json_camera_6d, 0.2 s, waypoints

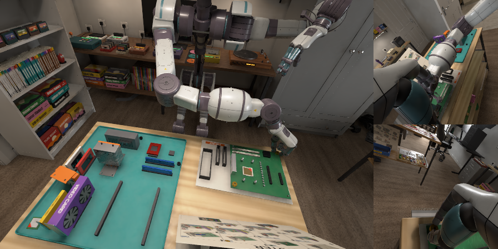R 449 133 862, 0 70 71, 77 46 -45, 4, tips 22 41 154, 24 75 155, 9 56 82. L 463 -261 791, -7 74 67, 75 -40 52, 119, tips 21 12 152, 34 -127 155, 9 -129 155. Base. Camera 694, 7 -74 -67
{"right": {"position": [0.449, 0.133, 0.862], "rotation": [0.643, -0.549, 0.535, 0.766, 0.458, -0.451], "gripper": 0.004, "thumb": [0.022, 0.041, 0.154], "index": [0.024, 0.075, 0.155], "middle": [0.009, 0.056, 0.082]}, "left": {"position": [0.463, -0.261, 0.791], "rotation": [-0.658, -0.538, 0.526, 0.750, -0.405, 0.524], "gripper": 0.119, "thumb": [0.021, 0.012, 0.152], "index": [0.034, -0.127, 0.155], "middle": [0.009, -0.129, 0.155]}, "base": [0.000, 0.000, 0.000]}

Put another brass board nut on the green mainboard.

{"right": {"position": [0.449, 0.134, 0.863], "rotation": [0.643, -0.549, 0.535, 0.766, 0.458, -0.451], "gripper": 0.000, "thumb": [0.022, 0.042, 0.154], "index": [0.024, 0.074, 0.155], "middle": [0.009, 0.056, 0.082]}, "left": {"position": [0.463, -0.261, 0.791], "rotation": [-0.657, -0.539, 0.527, 0.751, -0.403, 0.524], "gripper": 0.119, "thumb": [0.022, 0.012, 0.153], "index": [0.034, -0.128, 0.155], "middle": [0.009, -0.129, 0.155]}, "base": [0.000, 0.000, 0.000]}
